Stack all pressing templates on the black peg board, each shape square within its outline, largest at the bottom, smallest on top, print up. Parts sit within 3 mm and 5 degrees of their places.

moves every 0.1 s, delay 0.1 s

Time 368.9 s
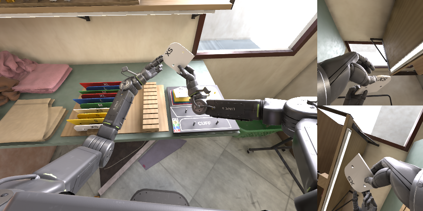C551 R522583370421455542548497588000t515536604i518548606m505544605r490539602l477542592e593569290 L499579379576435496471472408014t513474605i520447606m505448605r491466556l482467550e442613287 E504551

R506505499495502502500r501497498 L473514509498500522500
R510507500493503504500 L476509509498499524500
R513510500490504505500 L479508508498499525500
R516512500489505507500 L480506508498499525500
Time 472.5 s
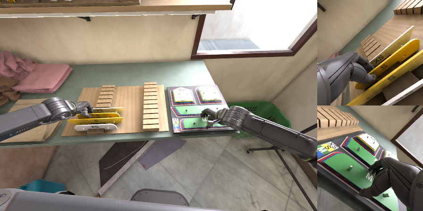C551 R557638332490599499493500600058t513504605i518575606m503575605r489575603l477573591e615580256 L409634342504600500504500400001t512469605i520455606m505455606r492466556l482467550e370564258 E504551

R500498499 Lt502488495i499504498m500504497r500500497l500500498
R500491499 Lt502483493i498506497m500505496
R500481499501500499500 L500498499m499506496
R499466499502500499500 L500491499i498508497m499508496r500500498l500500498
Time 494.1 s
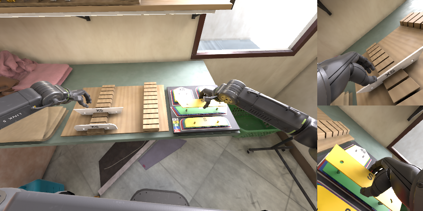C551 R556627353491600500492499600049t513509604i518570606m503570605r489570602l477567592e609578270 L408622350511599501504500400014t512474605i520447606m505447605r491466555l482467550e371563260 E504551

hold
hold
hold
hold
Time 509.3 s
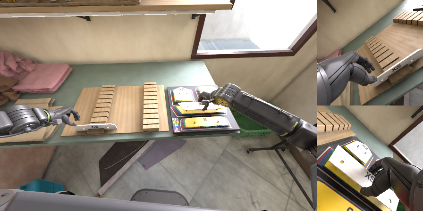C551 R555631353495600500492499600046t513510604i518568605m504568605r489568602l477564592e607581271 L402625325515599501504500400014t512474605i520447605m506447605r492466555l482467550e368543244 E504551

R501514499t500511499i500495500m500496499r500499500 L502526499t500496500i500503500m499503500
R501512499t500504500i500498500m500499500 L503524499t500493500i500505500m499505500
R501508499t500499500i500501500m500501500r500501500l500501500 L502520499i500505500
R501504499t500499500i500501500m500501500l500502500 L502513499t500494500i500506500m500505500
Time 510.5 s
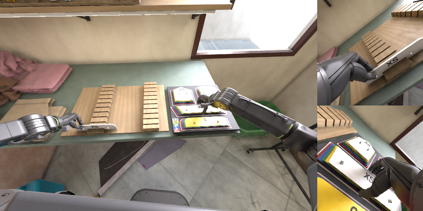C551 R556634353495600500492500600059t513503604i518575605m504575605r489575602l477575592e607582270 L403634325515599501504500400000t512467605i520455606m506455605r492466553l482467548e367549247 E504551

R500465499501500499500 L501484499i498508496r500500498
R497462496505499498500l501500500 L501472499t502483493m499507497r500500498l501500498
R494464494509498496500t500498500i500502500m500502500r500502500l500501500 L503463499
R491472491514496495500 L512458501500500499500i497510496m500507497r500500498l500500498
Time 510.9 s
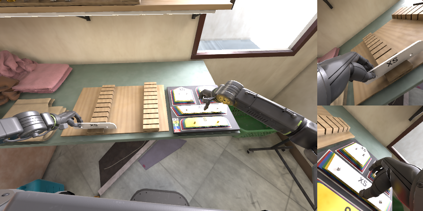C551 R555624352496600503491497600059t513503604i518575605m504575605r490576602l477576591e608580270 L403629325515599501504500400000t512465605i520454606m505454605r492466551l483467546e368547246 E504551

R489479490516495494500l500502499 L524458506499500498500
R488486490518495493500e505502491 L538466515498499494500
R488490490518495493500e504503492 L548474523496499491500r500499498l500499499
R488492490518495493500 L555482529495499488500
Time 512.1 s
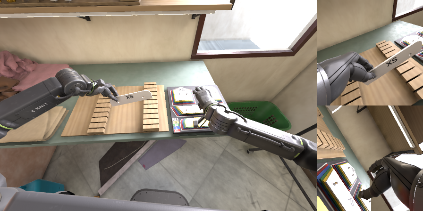C551 R543611345514578561468445577063t513502604i518577605m504577605r490578602l477579590e610586262 L453609349546588487501485401000t512465605i519454606m506454605r491465547l482465543e381575277 E504551

R483488492519495493500 L566495520498504488500
R483487492519495493500 L566496518498504489500
R483486493519495493500 L566496517498504489500
R482485494519495493500 L567497515498505489500
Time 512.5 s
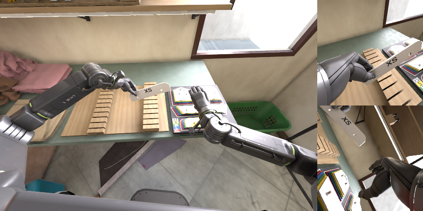C551 R537606344516561577459433562063t513502604i518577605m504577605r490578602l477579590e608591261 L475607355556581481494482402000t512465605i519454606m506454605r491465547l482465543e394583289 E504551

R481485494519495493500e492510503 L567497514498506489500
R481485496519495493500 L567498513499506490500
R481485498518495493500 L565498512499506490500
R482486501518496493500 L559499510500505491500
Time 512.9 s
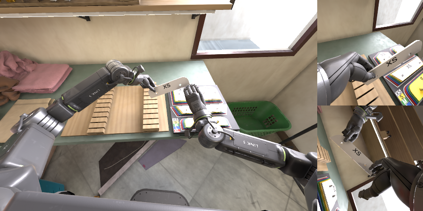C551 R532601343516545588451426547063t513502604i518577605m504577605r490578602l477579590e606593262 L495606359562574475485480403000t512465605i519454606m506454605r491465547l482465543e406586297 E504551

R484487504516496494500 L551499508500504492500
R488491509513497495500 L538499506500503494500
R492495513510498496500 L527500504500502495500t501484494i499510496r500499500
R496498511 L515500502
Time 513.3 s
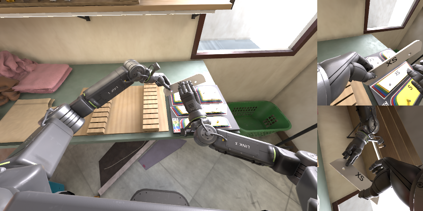C551 R526597346515527595444423530063t513502604i518577605m504577605r490578602l477579590e601596264 L513606361567568471478480404000t512465605i519454606m506454605r491465547l482465543e421588303 E504551

R498499506503499499500
hold
hold
hold
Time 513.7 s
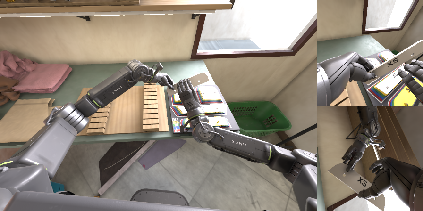C551 R526597348514524596443423528063t513502604i518577605m504577605r490578602l477579590e601596265 L515606362568567471478481404000t512466605i521454606m506454605r491464547l482465543e423588304 E504551

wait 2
R500502503501502502500
R500504508501504503500
R501506517501504503500e488505509
R502507523501503502500e489502511
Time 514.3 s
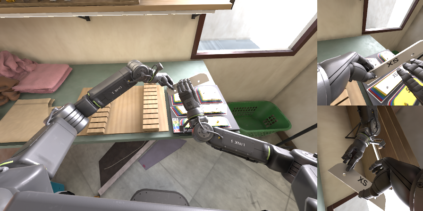C551 R526598349516524596445421529063t513502604i518577605m504577605r490578602l477579590e599598266 L514606362568567471478481404000t512466605i521454606m506454605r491464547l482465543e422588304 E504551

R503506524e491500511
R503505520e494499509 Lt502483493
R503502512
R503500505
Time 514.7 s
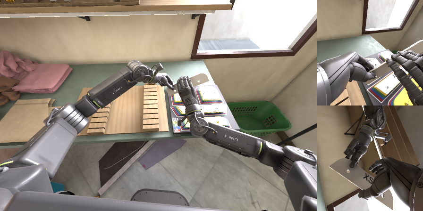C551 R527600356517523596447420529063t513502604i518577605m504577605r490578602l477579590e597598268 L514606362568567471478481404000t512466605i521454606m506454605r491464547l482465543e423588304 E504551

hold
hold
hold
R500499499
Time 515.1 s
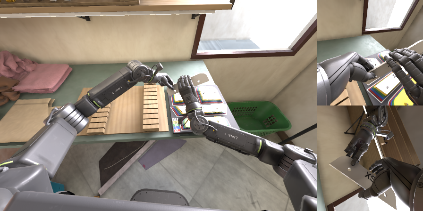C551 R528600358518523596447421529063t513502604i518577605m504577605r490578602l477579590e597598269 L514606362568567471478481404000t512466605i521454606m506454605r491464547l482465543e422588304 E504551

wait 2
Rt500506500i500493500m500494500r500494500l500490502
Rt500511500i500489500m500489500r500489500
Rt500505500i500497500m500499500r500494500l500495501 Lt503483493m499508496
Rt500501500i500499500m500499500r500499500l500498500
Ri500499500m500496500r500497500l500498500
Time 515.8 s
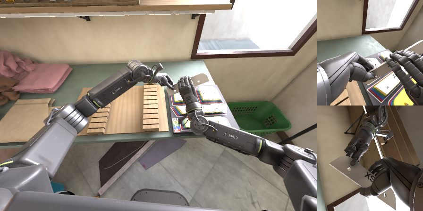C551 R528600358518523596447421529049t513508605i518569605m504570605r490569602l477570592e597597269 L514606362568567471478481404000t512466605i521454606m506454605r491464547l482465543e422588304 E504551

Rt500504500i500496500m500496500
Rt500510500i500494500m500496500
Rt501515498i500493499m500497499r500496500l500497500
Rr500498500
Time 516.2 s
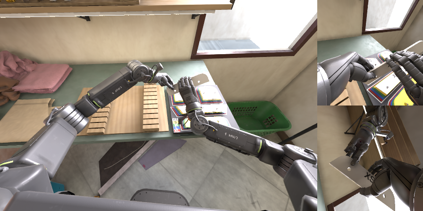C551 R528600358518523596447421529047t513509605i518568605m504568605r490568602l477568592e597597269 L514606362568567471478481404000t512466605i521454606m505454605r491464547l482465543e422588304 E504551

Rt501514498i499492499m500495499l500497500
hold
Rr500497499
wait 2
R501500499 L501500498t502491497i499505498m500504498
R502501498 L502501498t501500500i500500501m500501500
Lt500501500i500499500m500499500
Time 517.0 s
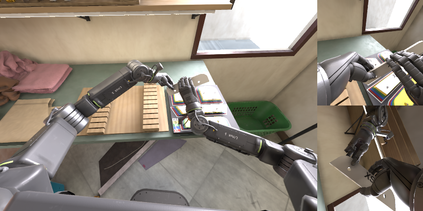C551 R528600358518523596447421529046t513509604i517567605m503567605r489567602l477565592e597597269 L514606362568567471478481404000t512466605i521454606m505454605r491464547l482465543e423588304 E504551

Lt500501500i500498500m500498500
Lt500501500i500498499m500497500
L499499499t500502500i500494500m500497500
L493494501t500507499i501491498m500494500r500502502l500501502
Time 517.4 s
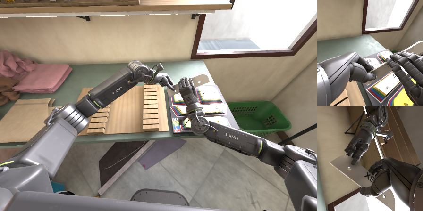C551 R529600358518523596447421529046t513509604i517567605m503567605r489567602l477565592e597597268 L515606361568567471478481404004t512469605i521454607m505451605r491464547l482465543e423589304 E504551

Rt499515499i500493500r500498500 L486487505i500490497m500496500r500502503l501502503
L476478509t500504499i500494498m500498500r500502505l500502505
L467474511i499498500r500501504l500501502
R501500498497501501500 L456476511i499501501l500500501
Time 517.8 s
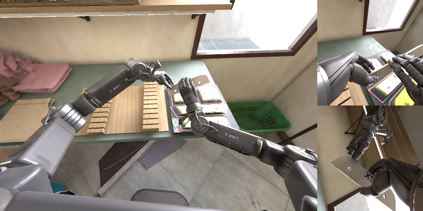C551 R529600358518523596447421529046t513509605i517568605m503567605r489567602l477565592e597597268 L511603363568567471478481404015t512475604i521446604m505447605r492466550l482467546e421587304 E504551

R503502497495501502500 L448481509t500504500i499498500m500496500r500500502l500500501
R506505495491501504500 L443485508t500509500i500492500m500490500r500500502
R509507494488501505500 L441489507t500514500i500486500m500485500
R512508493484502506500 L444492506t500517500i500483500m500483500r500500502l500500501
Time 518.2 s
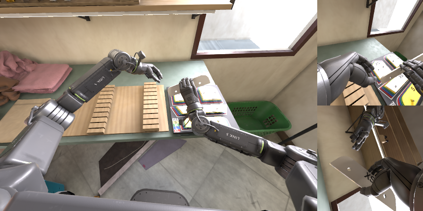C551 R530602357518530594449421535046t513509605i517567605m503567605r489567602l477565592e599597267 L494596367568567471478481404025t512479604i520442605m506442605r492467554l482467548e410582301 E504551

R515509492482503507500 L450494504t500519500i500482500m500482500l501500501
R516510492480503508500 L461495503t500519500i500482500m500482500l501500501
R516510491480503509500 L471496502t500518499i500486500m500482500l501500501
R516510490479503509500 L484498501l500500501
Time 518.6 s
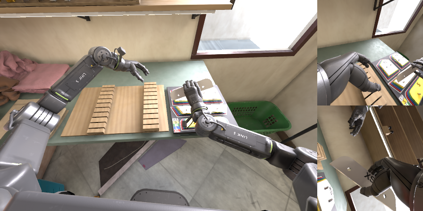C551 R535606354517550585457426552046t513509605i517567605m503567605r489567602l477565592e603594265 L478594369568567471478481404070t512502605i520419606m506420605r492467555l482467549e403580298 E504551

R516509489479503509500e514482498 Li500494499
R517508489479504508500e514481498
R517508488479504508500 L500499499
R517507488478504508500
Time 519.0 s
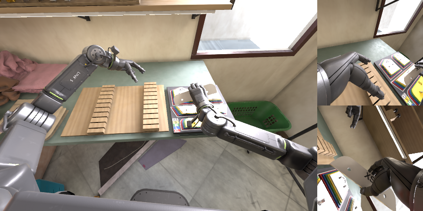C551 R539609351514568572465435567046t512509605i517567605m503567605r489567602l477565592e606590264 L475594370568567471478481404081t512510603i520413605m506411605r492466555l482467550e402580297 E504551

R517507487478504509500
R517506486478504509500
R517505484478505509500
R517504483478505508500
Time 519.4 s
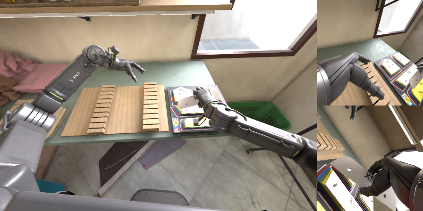C551 R545613346508586550476453585046t512509605i517567605m503567605r489567602l477565592e612583262 L475594370568567471478481404081t512510603i520413605m506410605r492466555l482467550e402580297 E504551

R517503482478505508500
R517505482478505508500
R517507483478505508500
R516511483479505508500
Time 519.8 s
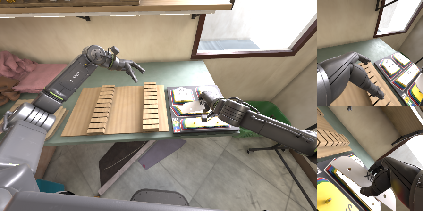C551 R551615340501596527485473595046t512509605i517567605m503567605r489567602l477565592e615578259 L475594370568567471478481404081t512510603i520413605m506410605r492466555l482467550e402580297 E504551

R515517483480505507500
R513525485483504506500
R511531488486504505500
R507530492491502503500
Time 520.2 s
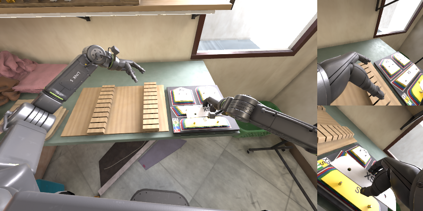C551 R555620335495600508491491599046t512509605i517567605m503567605r489567602l477565592e616576257 L475594370568567471478481404081t512510603i520413605m506410605r492466555l482467550e402580297 E504551

R504525495e499504500
R501515497498500501500
hold
hold
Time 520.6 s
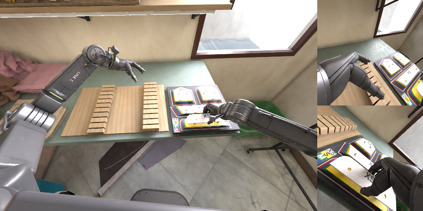C551 R556629332492600500493499600046t512509605i517567605m503567605r489567602l477565592e616577256 L475594370568567471478481404081t512510603i520413605m506410605r492466555l482467550e402580297 E504551

hold
R499503499
R499508499500500501500
R499513498500500502500
R499515498t500511499i501494500m500498500r500499500
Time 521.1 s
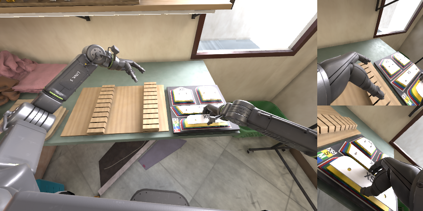C551 R556631332491600500493500600046t512509605i517567605m503567605r489567602l477565592e616578256 L475594370568567471478481404081t512510603i520413605m506410605r492466555l482467550e402580297 E504551

R500512499t500504500i500498500m500499500
R500509499t500499500i500501500m500501500r500501500l500501500
Rt500499500i499501500m500501500r500501500l500502500
Rt500498500i500502500m500502500r500502500l500503500
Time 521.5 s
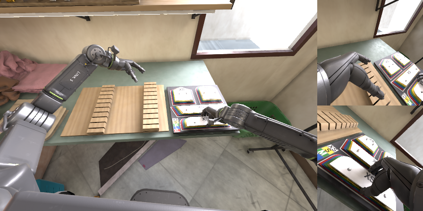C551 R556635332490599500493500600048t512508605i518569606m503568605r489568602l477565592e616579256 L475594370568567471478481404081t512510603i520413605m506410605r492466555l482467550e402580297 E504551

Rt500498500i500503500m500503500r500503500l500503500
Rt500495500i500506500m500506500r500507500l500507500
Rt500496500l500507500
R500498499
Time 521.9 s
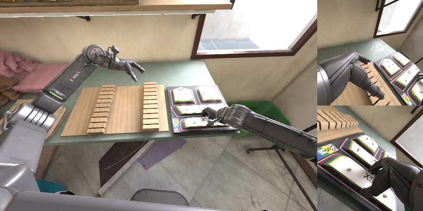C551 R556635332490599500493499600056t512505605i517573606m503573605r489573602l477571592e616579256 L475594370568567471478481404081t512510603i520413605m506410605r492466555l482467550e402580297 E504551

R500489499l500502500
R500477499l499502499
R500463498
R501453496t500496500i500504500m500504500r500504500l499505498
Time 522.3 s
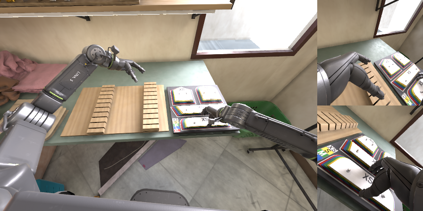C551 R556633332490599500493499600059t512503605i517575606m503575605r489575602l477575592e616578256 L475594370568567471478481404081t512510603i520413605m506410605r492466555l482467550e402580297 E504551

R506447490t500491500i500510500m500510500r500509500l500509496
R512446483t500487499i500510500m500514500r500512500l499513494
R517450478i500509498
R518456477r500506500
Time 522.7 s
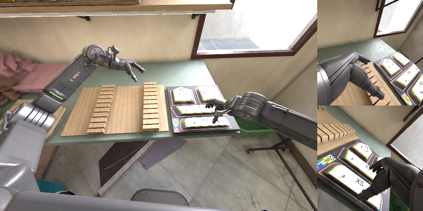C551 R558617330490599500493499600077t512495605i517584606m503584606r489583602l477580590e619571254 L475594370568567471478481404081t512510603i520413605m506410605r492466555l482467550e402580297 E504551

R515466480i500504499r500503500
R511476484499500500500
R506486490l500503498
R503493495
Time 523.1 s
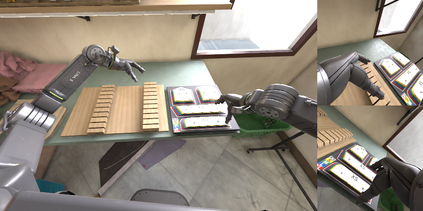C551 R563604324490599500493499600081t512490603i517588605m503589605r489590602l477585587e623563246 L475594370568567471478481404081t512510603i520413605m506410605r492466555l482467550e402580298 E504551

hold
hold
hold
hold
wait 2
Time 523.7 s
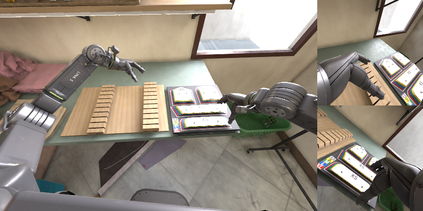C551 R564603322490599500493500600081t512490603i517589604m503589605r489590602l477586587e623562245 L475594370568567471478481404081t512510603i520413605m506410605r492466555l482467550e402580298 E504551

hold
hold
hold
hold
Rl499502499
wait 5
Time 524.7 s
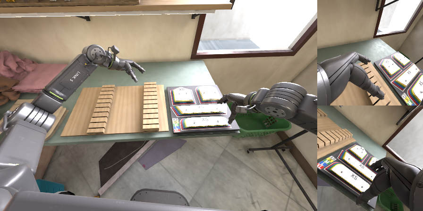C551 R564603322490599500493500600081t512490603i517589604m503589605r489590602l476588586e623562245 L475594370568567471478481404081t512510603i520413605m506410605r492466555l482467550e402580298 E504551

hold
hold
hold
hold
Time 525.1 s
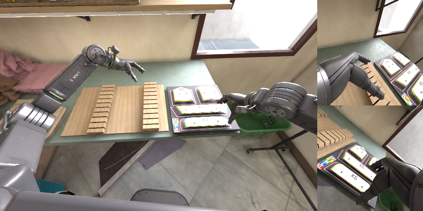C551 R564603322490599500493500600081t512489603i517589604m503589605r489590602l476588586e623562245 L475594370568567471478481404081t512510603i520413605m506410605r492466555l482467550e402580298 E504551

hold
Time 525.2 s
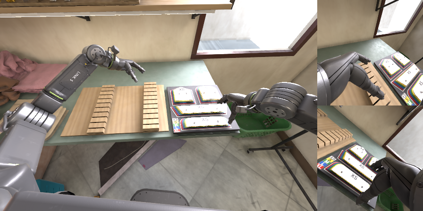C551 R564603322490599500493500600081t512489603i517589604m503589605r489590602l476588586e623562245 L475594370568567471478481404081t512510603i520413605m506410605r492466555l482467550e402580298 E504551

hold
hold
hold
hold
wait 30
done
